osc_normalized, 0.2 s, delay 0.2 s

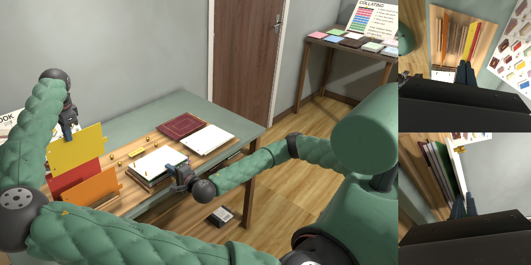R 782 6 871, 100 -2 -8, 8 0 100, 9. L 925 311 1105, 9 0 -100, 100 0 9, 1. Base. Camera -32 616 1733, 60 -57 -56, -70 -72 -1

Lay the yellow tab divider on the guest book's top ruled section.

[-0.081, -0.090, 0.012, 0.000, 0.000, 0.000, 0.83, -0.095, -0.162, -0.056, 0.000, -0.236, 0.003, 0.99, 0.000, 0.000, 0.000]
